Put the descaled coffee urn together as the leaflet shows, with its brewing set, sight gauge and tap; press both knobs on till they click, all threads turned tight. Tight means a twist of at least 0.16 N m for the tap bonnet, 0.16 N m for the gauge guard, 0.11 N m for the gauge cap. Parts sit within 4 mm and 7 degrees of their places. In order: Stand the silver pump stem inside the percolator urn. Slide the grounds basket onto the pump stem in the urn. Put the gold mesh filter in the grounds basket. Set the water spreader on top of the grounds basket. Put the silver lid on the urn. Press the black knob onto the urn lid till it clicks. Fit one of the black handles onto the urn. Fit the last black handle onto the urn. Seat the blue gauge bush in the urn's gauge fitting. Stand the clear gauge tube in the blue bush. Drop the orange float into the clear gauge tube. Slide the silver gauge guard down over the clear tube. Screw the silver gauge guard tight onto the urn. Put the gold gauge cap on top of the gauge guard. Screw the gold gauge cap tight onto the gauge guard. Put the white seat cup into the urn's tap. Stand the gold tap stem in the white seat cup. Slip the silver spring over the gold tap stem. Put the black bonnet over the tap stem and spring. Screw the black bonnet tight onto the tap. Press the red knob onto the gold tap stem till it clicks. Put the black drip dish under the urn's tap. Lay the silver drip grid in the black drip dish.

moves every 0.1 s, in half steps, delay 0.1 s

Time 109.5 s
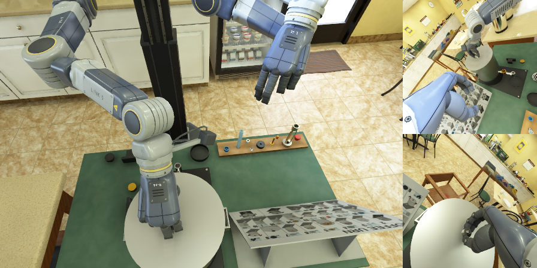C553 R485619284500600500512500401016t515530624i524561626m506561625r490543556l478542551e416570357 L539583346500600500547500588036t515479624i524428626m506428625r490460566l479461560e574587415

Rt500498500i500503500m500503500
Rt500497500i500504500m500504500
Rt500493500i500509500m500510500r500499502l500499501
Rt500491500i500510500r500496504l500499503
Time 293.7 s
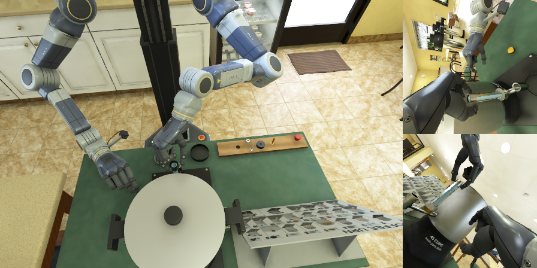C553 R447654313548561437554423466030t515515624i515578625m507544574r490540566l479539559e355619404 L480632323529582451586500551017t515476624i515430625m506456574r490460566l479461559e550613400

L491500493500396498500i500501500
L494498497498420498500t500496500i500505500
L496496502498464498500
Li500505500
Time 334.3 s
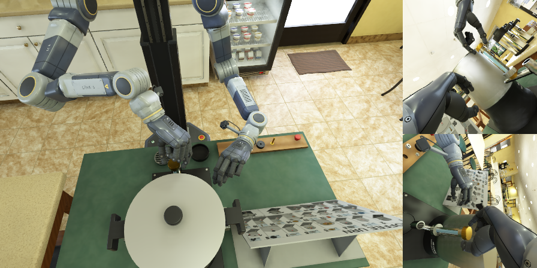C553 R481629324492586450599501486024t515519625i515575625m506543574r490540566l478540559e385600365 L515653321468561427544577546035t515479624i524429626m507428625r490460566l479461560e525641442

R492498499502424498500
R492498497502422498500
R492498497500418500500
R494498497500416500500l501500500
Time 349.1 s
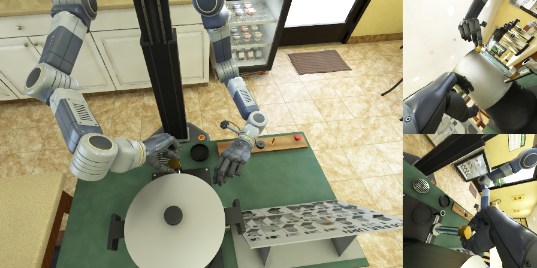C553 R480629323549586487524501597017t515524625i515569625m507543573r490540565l479539559e403589359 L515653321468561427544577546035t515479624i524429626m507428625r490460566l479461560e525641442

R497500508500564500500t501513497i501489498m500500497r500500497
R499500510500576500500t502512497m500500497l501500498e421544528
R503500510500580500500m500500497r500500497l500500498e431530527
R505500509500584500500m500500497l500500498e441518524
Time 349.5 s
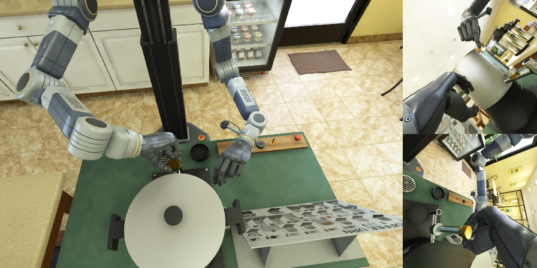C553 R480629323539587469561501579015t514525624i515568625m507543569r490540561l479540556e389596362 L515653321468561427544577546035t515479624i524429626m507428625r490460566l479461560e525641442

R505500509500584498500i502489497m500500497r500501497l500500498e465524522
R507500509500580498500e488528517
R507500509500578498500m500500497r500501498l500501498e507520507
R507498507498580500500e526512497
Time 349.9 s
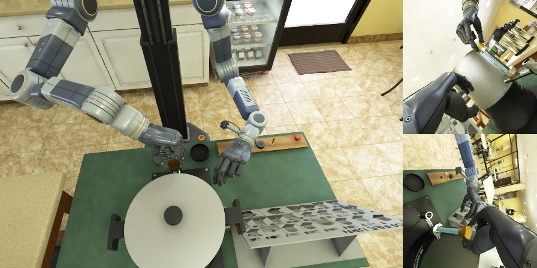C553 R480629323514587452596500529016t513525624i515568625m507543566r490541558l479540553e380600367 L515654321468561427544577546035t515479624i524429626m507428625r490460566l479461560e525641442

R510498505498584500500
R512498505498586500500t504513497m500501499r499501499l500501499
R512498501500596500500
R512498499500604500500e618490486
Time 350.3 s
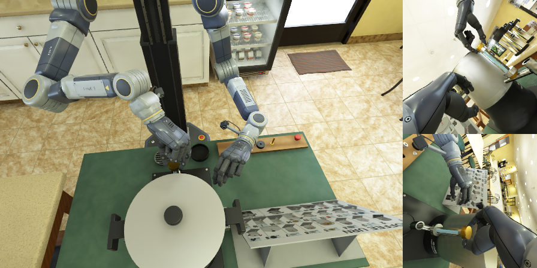C553 R481629323480587455591500459016t513525624i515568625m507544563r490542557l478541552e396603365 L515653321468561427544577546035t515479624i524429626m507428625r490460566l479461560e525641442

R510496503498572500500
Rt505513498m500501500r500501499
R504496504498506502500
hold
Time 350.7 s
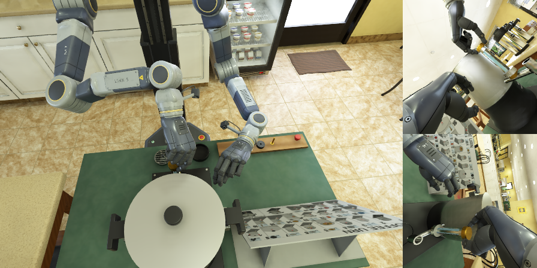C553 R481629323463587467567500426017t514524625i515568625m507545563r490542556l478542551e406602364 L515654321468561427544577546035t515479624i524429626m507428625r490460566l479461560e525641442

hold
Rt504511497i501492498
R504498504500498500500t501504499i500497499
Rt500499500i500501500
Rt500498500i500502500
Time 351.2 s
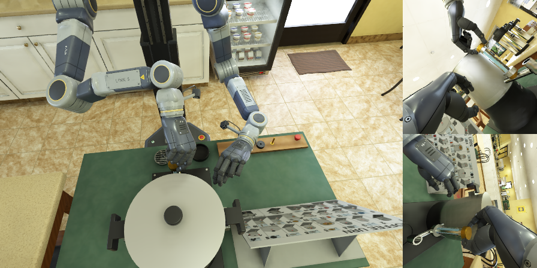C553 R481629323463587466567499426018t514524625i515568625m507545563r490543556l478542551e406602364 L515653321468561427544577546035t515479624i524429626m507428625r490460566l479461560e525641442

Rt500497500i500503500
Rt500496500i500504500
Ri500502500
Ri500501500m500499504r500499502l500499501
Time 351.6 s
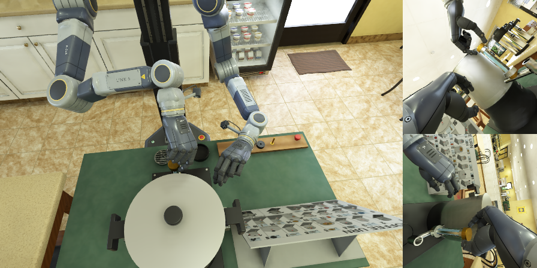C553 R482629323463587466567500426024t514520625i515572625m507545563r490543556l478542551e407602364 L516653321468561427544577546035t515479624i524429626m507428625r490460566l479461560e525640442

R496498502500496500500t501500500i500501500m500499506r500498506l500500503
R494500503500456500500m500500506r500498505l500499503
R489502507500412502500m499500506r500499507l501498505e398510509
R485500506500402500500m499499505l501498504e392502513
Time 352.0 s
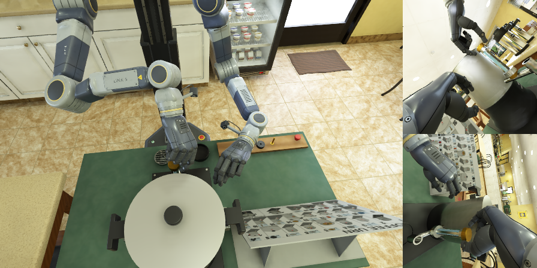C553 R482629323471587459582500443025t515519625i515573625m507544569r490540561l478541554e396603365 L516654321468561427544578546035t515479624i524429626m507428625r490460566l479461560e525641442

R485498504500408498500l501499504e412492513
R490498503500414500500m500500502r500500502
R492498501500420500500
R492498499500422498500l500500501
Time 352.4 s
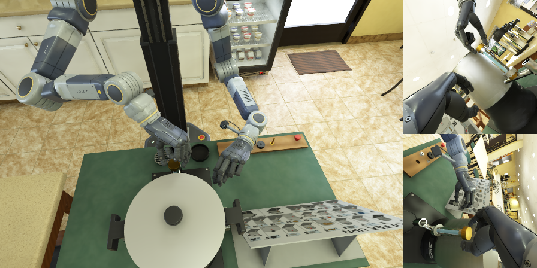C553 R481629324503586450600501507024t515519625i515574625m506543573r490540566l479539559e381600367 L515653321468561427544577546035t515479624i524429626m507428625r490460566l479461560e525640442

R492498497502422498500m500500501
R492498495502420500500
R492498497500416500500
R494498497500416498500
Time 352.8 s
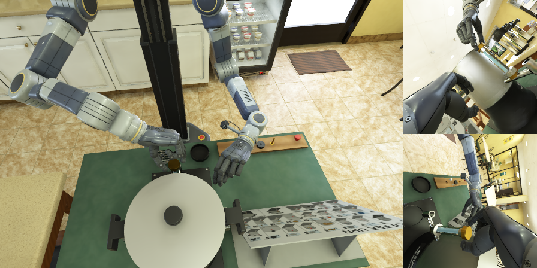C553 R480629323530587460579501562024t515519625i515574625m506543574r490540566l479539559e385598364 L515653321468561427544577546035t515479624i524429626m507428625r490460566l479461560e525640442

R496498496500420500500
R498498496500422500500
R498496500500440500500t500506499i500496500
R500496502500472500500
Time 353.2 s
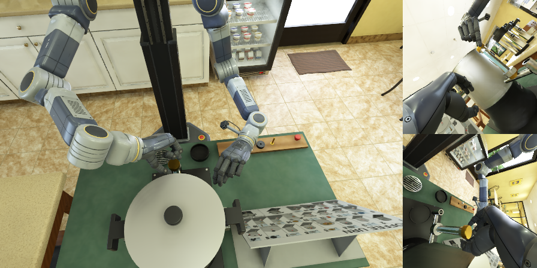C553 R480629322547586481536501593024t515519625i515574625m506543574r490540566l479539560e398592360 L515653321468561427544577546035t515479624i524429626m507428625r490460566l479461560e525640442

Rt500505500i500496500
R496500504500500502500t500499500i500496500
Ri500496500
Ri500495500
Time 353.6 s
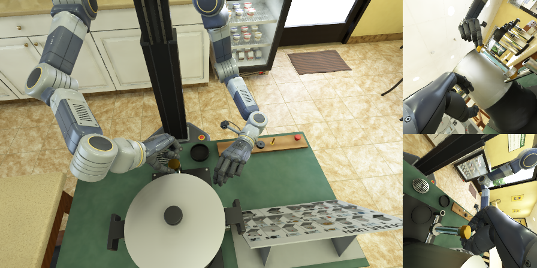C553 R480629323549586488524500597019t515523624i515570625m506543574r490540566l479539560e403589359 L515653321468561427544577546035t515479624i524429626m507428625r490460566l479461560e525640442

Rt501505499i501497499
Rt501508499i501495499m500500497r500500497l500500498
R498500502500518500500t500506499i500497499l501500497e476506501
R499500506500548500500i500496499m500500497r500500497
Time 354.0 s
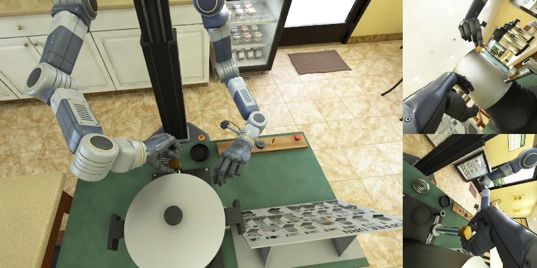C553 R480629323548587487526500597017t515524624i516568625m506544573r490540564l478539558e401589359 L516654321468561427544577546035t515479624i524429626m507428625r490460566l479461560e525641442

R499500508500568500500t501505500i500495499m500500497r500500497l501501497
R501498510500578500500t502506499i501493498m500500497r500500497
R503498508500582500500t502508499i501492499m500500497r500500497l500500498e431530529
R503500508498584498500t502510498i501491498m500500497r500500497l500500498e443514522
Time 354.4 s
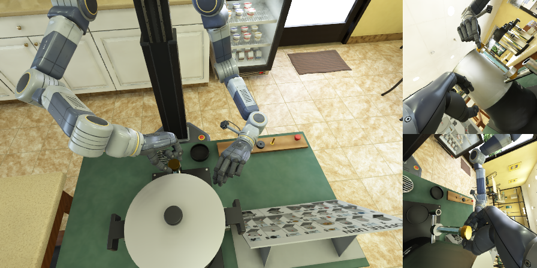C553 R480629323534587465571501571017t514524624i515568625m506544569r490540561l479540555e384598364 L515653321468561427544577546035t515479624i524429626m507428625r490460566l479461560e525641442

R505500509498580498500t503511498i501490498m500500497l500500498
R505498507500576498500m500500497r500501498l500501498
R505498507500574498500t503512498m500500497r500501498
R507500507500576500500m500501498l500501499
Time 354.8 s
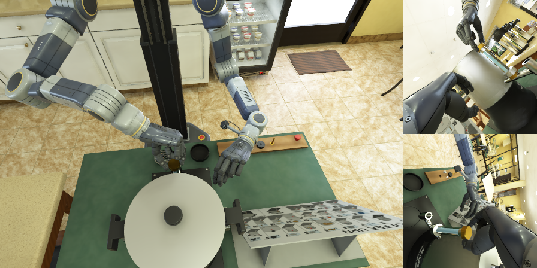C553 R481629323512587452597500526016t514524624i515568625m506544565r490540558l479540553e379598366 L515653321468561427544577546035t515479624i524429626m507428625r490460566l479461560e525640442

R510498505498580500500
R510498503498582500500t504511497m500501499r500501499l500501499
R510498501500594500500
R510498499498602500500t504509498i501492498e620492485
